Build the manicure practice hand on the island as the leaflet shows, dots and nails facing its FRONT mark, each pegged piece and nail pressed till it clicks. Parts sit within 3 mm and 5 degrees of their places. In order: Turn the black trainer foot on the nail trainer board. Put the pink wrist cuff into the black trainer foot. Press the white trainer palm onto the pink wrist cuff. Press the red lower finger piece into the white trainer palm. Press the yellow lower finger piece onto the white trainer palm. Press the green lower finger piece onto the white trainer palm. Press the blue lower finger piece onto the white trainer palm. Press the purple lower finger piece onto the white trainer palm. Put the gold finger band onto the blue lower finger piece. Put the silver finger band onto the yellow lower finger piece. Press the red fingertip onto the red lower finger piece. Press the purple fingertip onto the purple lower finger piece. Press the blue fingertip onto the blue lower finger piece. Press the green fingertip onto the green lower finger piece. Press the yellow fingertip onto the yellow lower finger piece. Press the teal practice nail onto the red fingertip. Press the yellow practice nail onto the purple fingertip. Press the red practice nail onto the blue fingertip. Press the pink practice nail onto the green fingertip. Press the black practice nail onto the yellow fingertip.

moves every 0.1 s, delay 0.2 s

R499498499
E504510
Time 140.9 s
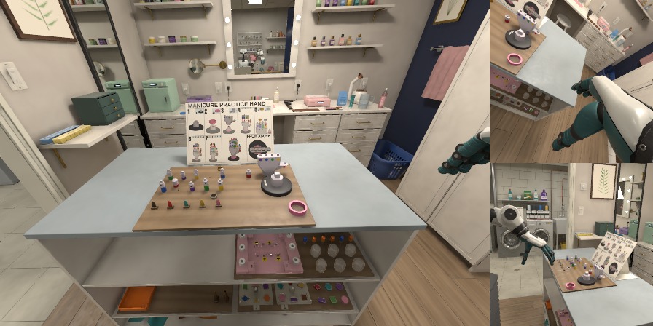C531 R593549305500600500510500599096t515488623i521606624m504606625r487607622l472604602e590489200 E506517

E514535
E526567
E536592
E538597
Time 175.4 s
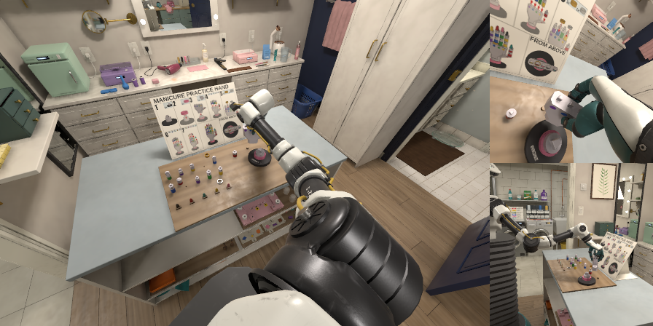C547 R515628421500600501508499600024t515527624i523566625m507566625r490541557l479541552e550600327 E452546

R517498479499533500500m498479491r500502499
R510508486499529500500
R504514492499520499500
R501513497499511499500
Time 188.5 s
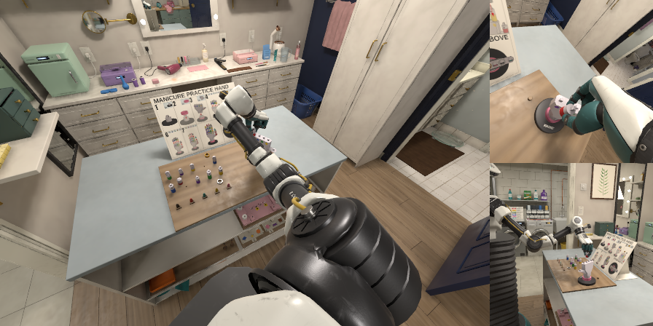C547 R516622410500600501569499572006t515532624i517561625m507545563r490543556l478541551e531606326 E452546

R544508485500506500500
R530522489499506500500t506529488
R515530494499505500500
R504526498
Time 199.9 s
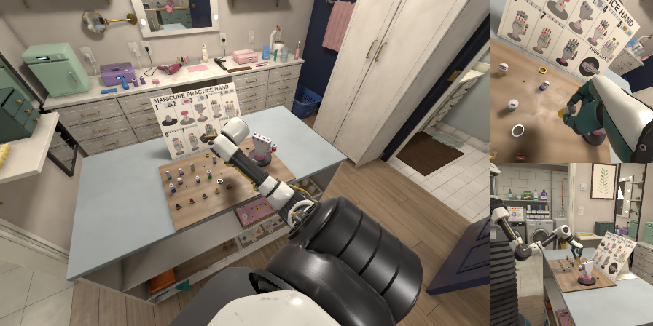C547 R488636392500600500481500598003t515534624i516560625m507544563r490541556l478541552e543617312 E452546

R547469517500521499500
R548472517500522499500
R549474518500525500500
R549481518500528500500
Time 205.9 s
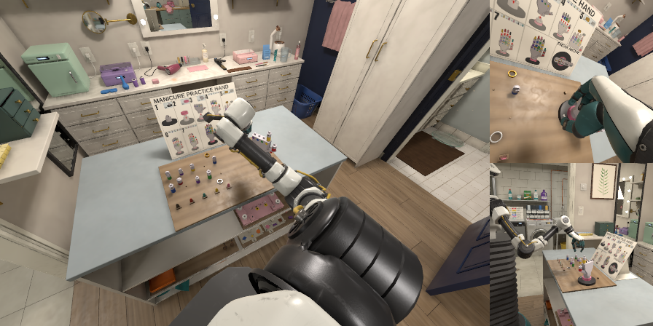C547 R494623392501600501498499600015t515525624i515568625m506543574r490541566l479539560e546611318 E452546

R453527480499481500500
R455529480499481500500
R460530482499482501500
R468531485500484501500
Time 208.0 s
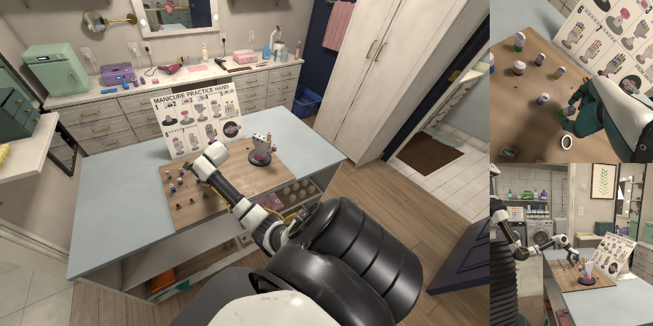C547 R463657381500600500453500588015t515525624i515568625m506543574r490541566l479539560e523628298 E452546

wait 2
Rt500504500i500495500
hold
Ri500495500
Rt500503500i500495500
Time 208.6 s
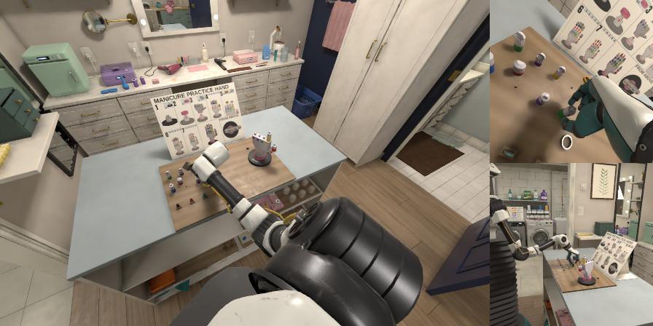C547 R463657381500600500453500588014t515526624i515567625m506543574r490541566l479539560e522628298 E452546

Rt500503500i500495500
Ri501495500
R500498499t500504499i501494498
Rt501515496i502484494m500500497r500500498l500500498
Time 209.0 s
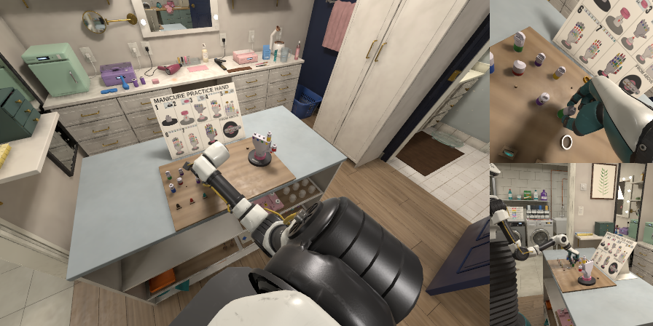C547 R463657381500600500453500588007t515530624i515561626m506543574r490541566l479539560e522628298 E452546

Rt502526490i504475488r500500497l500500497
Rt503529488i505474487m500500497l501500497
Rt503529488i505473487m500500497r500500497l501501497
Rt504528489m500500497r500500497
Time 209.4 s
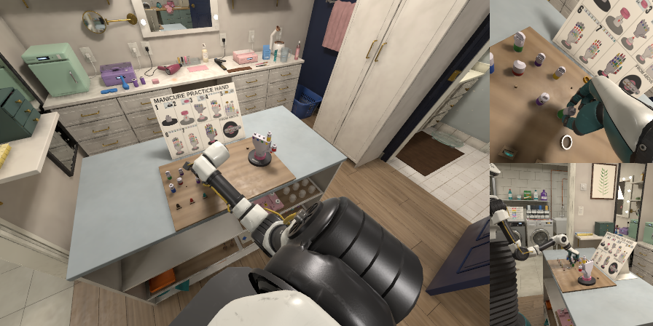C547 R463657381500600500453500588004t515532624i517559625m506544572r490541563l479539557e522628298 E452546

R500495499t505524491i504476489m500500497l500500498
R500489499t504517495i502484494m500500497r500500497l500500498
R501479500500502500500t504513496i502488496m500500497l500500498
R503470500500505500500t503513496m500500497r500501497l500501498
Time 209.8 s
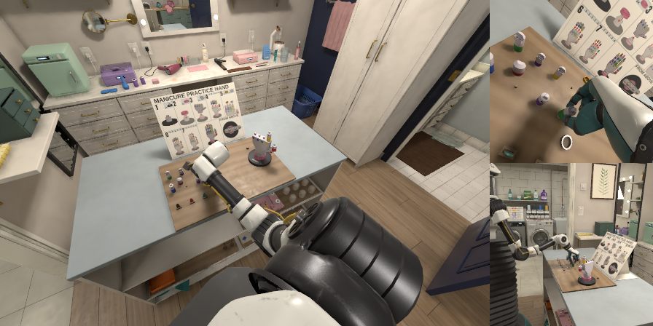C547 R463656381500600500453500588004t514532624i516559625m506544568r490540560l479540555e522627298 E452546

R510463504500510500500m500500497l500501498
R522460510500515499500t501513496m500500497
R533460516500518499500m500501498r499501499l500501499
R540463518500520500500t500514496i502486495
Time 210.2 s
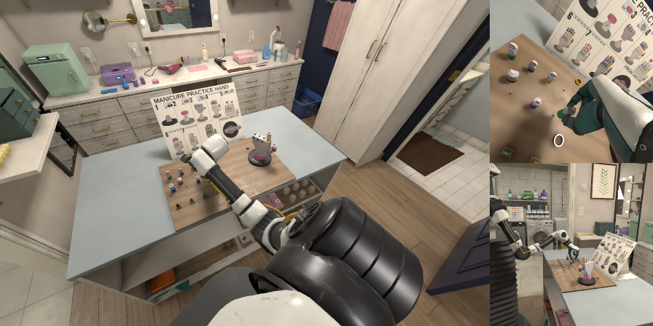C547 R466645382499600500462500592005t516531624i516559625m507544565r490541557l479541552e523625303 E452546

R542466520500520500500t501516495i503484494m500501499
R543468521500520500500r500501499
R544470521500519500500t501517495i503483494
R545471521500518499500t501517494r500501499
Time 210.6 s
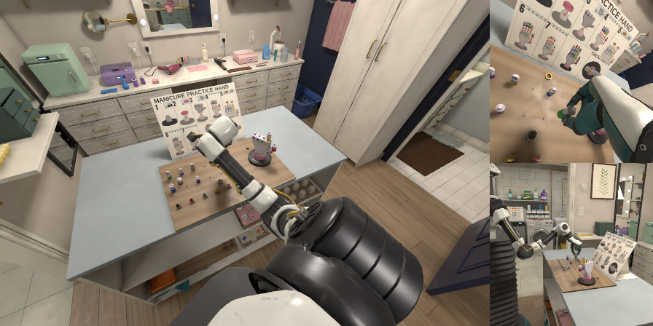C547 R480633389500600500484500599005t516531624i516559625m507545563r490542557l478541551e530621310 E452546

R546473521500518499500t501518494i503482493
R547475522500520499500i503481493
R548477522500522500500t501519493i503481492
R548479523500523500500t502519493i503480492
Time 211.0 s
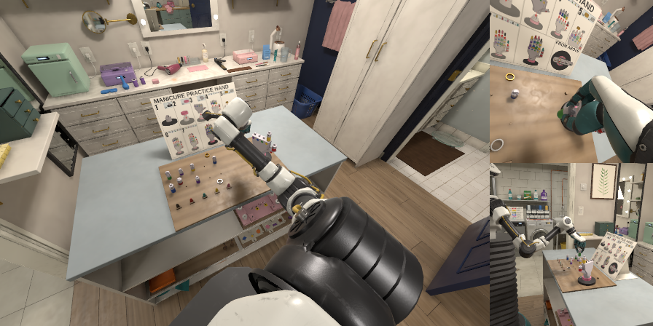C547 R499621399500600500513500599005t516532624i517559626m507545563r490543556l478541551e546608322 E452546

R546485522501523499500t502520493
R544493521500524499500i502479491
R534503515500521499500t503521492i501477490
R518510508500514500500t504518494i501480492
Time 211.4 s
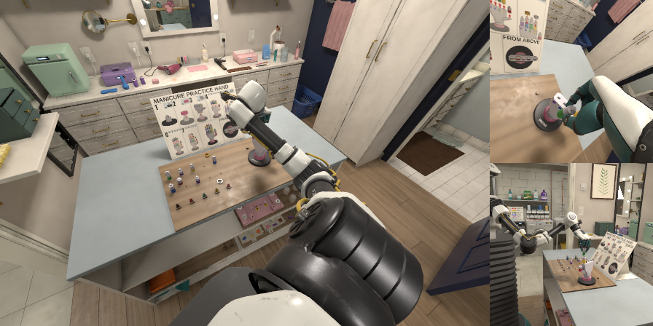C547 R518615408500600500543500590004t515532624i519559626m507545563r490543556l478541551e553599327 E452546

R505512502501507499500t504522492i504478491
R500506499t503514496i503485495l500501499
Rt502512497i502487496
R500498498500500500500
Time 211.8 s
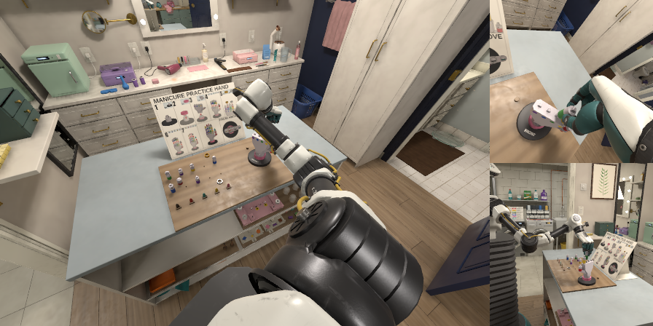C547 R525618411500600500558500582005t515532624i516559625m507545562r490543556l478541551e551599327 E452546

Rt502513496
hold
hold
R500501499502498499500
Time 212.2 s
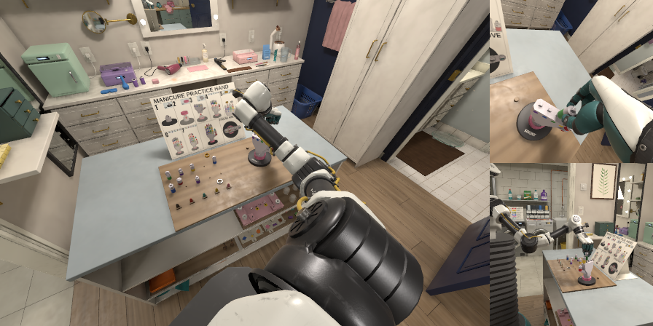C547 R525619411500600500558500581006t516531624i516559626m507545562r490543556l478542550e551600327 E452546

R499504499503497499500
R499506499t501514495i503485494l500499501
R499505499
R500504498t501515495i503484494
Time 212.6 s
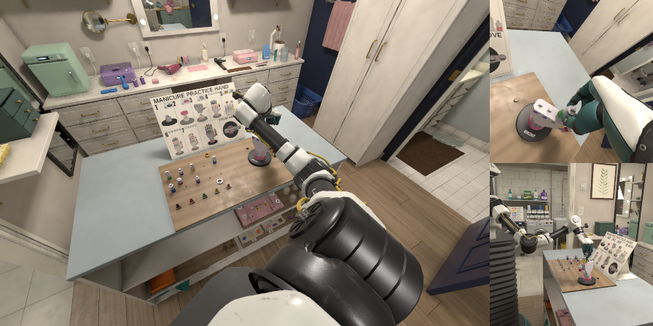C547 R525620411501600502556497583005t516532624i516560626m507545562r490543556l478542550e552601325 E452546

Rt501516495
Ri502484494
Rt501517494i502483493
Rt501518494
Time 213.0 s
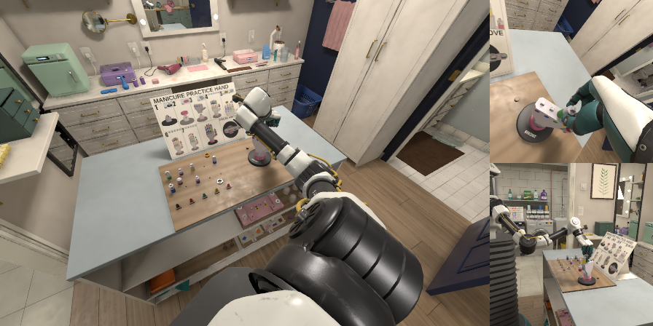C547 R525622411501600502556497583005t516532624i517559625m507545562r490543556l478542551e553601325 E452546

R499498499500499500500i503482493
R499500499500498500500t501519494i503481493
R500503499500497500500t502520493
R500506499i504480492
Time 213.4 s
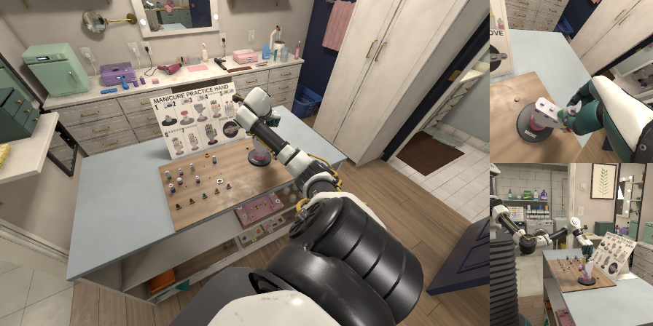C547 R525622411501600502555497583005t516532624i516559625m507545562r490543556l478542551e553601325 E452546

R500507498t502520493i504479491
R500511498500500500500t502523491i504476489
R500512499t503525490i503474488
Rt503527489i503472487
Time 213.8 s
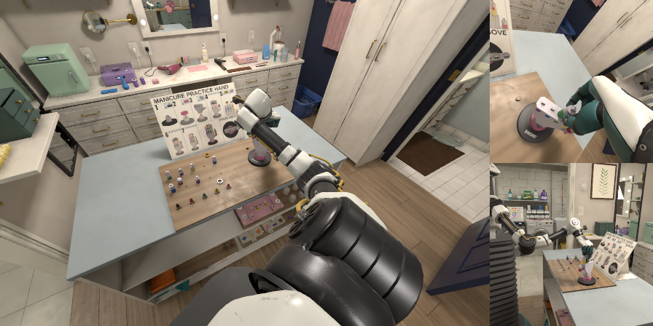C547 R525623412501600503553497585005t516532624i518559626m507545562r490543556l478542551e554601325 E452546

hold
Ri504472486
hold
R499509499
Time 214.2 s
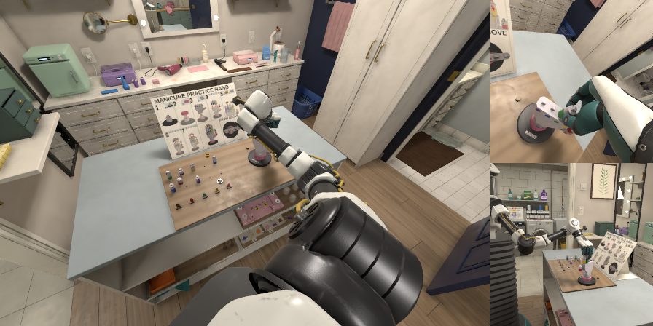C547 R525624413501600504553496585004t516532624i517558625m507545562r490543556l478542551e554601325 E452546

R499502499
R499496499
R500495499
hold
R499495498
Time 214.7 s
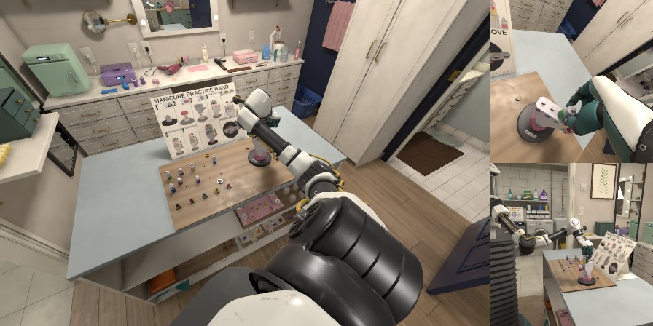C547 R525623412501600502553498585005t516532624i517558625m507545562r490543556l478542551e554601325 E452546

hold
hold
Rt501515496i501486495
Rt500501500i500500501
Rt500498500i500502500
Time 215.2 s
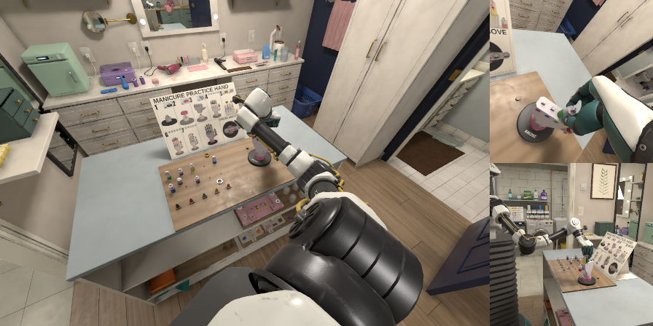C547 R525623411501600502553498584005t516532624i517558625m507545562r490543556l478542551e554601324 E452546

Rt501496499i501503499
Rt500494500i500507499m500500502r500499502l500500501
Ri499508499m500498507r500497503l500500503
Rt499498500i498505500m500498507r500498506l501499503
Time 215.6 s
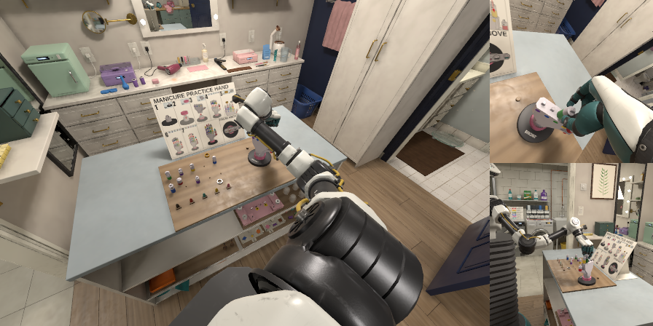C547 R525622411501600503553497585010t516529624i517562625m507545563r490543556l478542551e554601325 E452546

Rm500499507r500499504l501498505
R500496499t500501500m500500505l501499503
R500489499m499501503r500500502
R498480498500497500500m499500502r500500502l500500502
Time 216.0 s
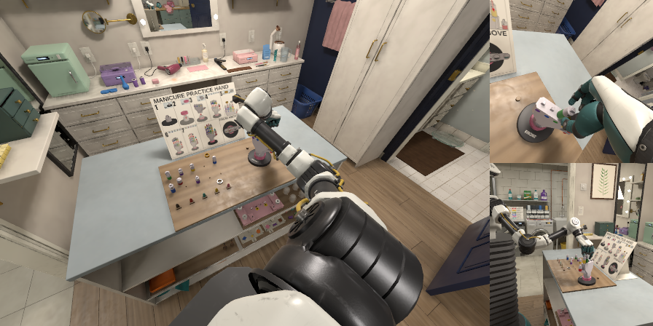C547 R525622411501600503553497584015t515526624i515569625m507543571r490540561l478540556e554601325 E452546

R495471496500492500500m500500502r500500502
R483471490500486500500r500500502
R466481481500481500500r500500502l501500501
R453494474500478500500r500500502
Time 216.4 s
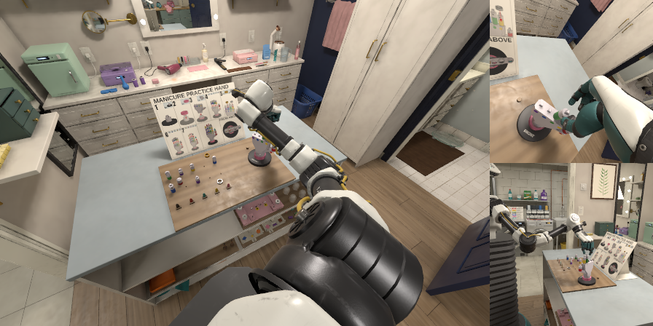C547 R522613410501600503545497589014t515526624i515569625m506543574r490540564l478540558e557596327 E452546

R448503472499478500500
R448507473499478500500l500499501
R447510473499477500500
R449511473500477500500
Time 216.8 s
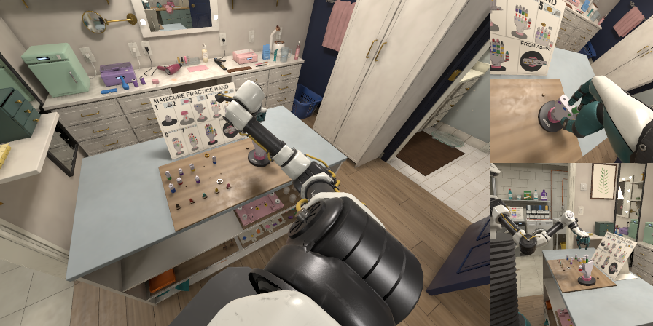C547 R503613400500600502517498599014t515526624i515569625m507543574r490540566l479539559e548605324 E452546

R449512473500478500500
R449512473500480500500
R449514473499481500500
R449514473499482500500
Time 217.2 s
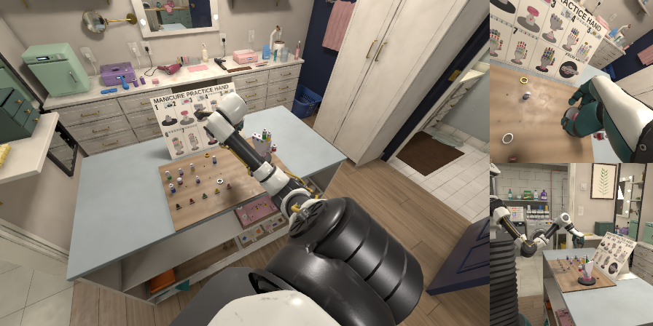C547 R483619390500600502487498599014t515526624i515569625m507543574r490540566l478539560e532616316 E452546

R450516473500482500500
R450516473500481500500
R451517473500480500500
R452518473499478500500
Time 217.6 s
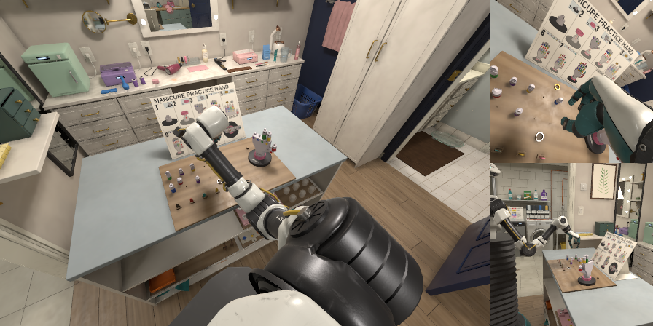C547 R466624381500600502466499594014t515526624i515569625m507543574r490540566l478539560e518621309 E452546

R452519474499477501500
R452520474500478501500
R453521474500480501500
R455524475500481500500
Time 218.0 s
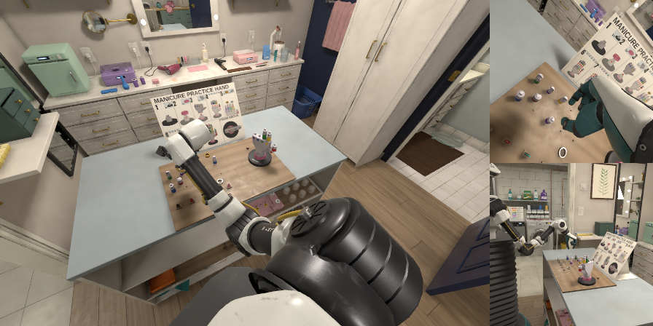C547 R447632372500600501439500579014t515526624i515569625m507543574r490540566l478539560e505623299 E452546

R460526478500482500500
R471526483500484500500
R484522490500488501500
R494515496500493501500
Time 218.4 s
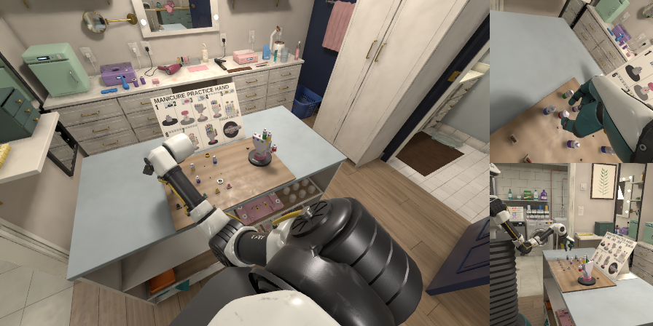C547 R430642363500600500421500561014t515526624i515569625m507543574r490540566l478539560e495623291 E452546

hold
R500500498500499500500
R500498498
hold
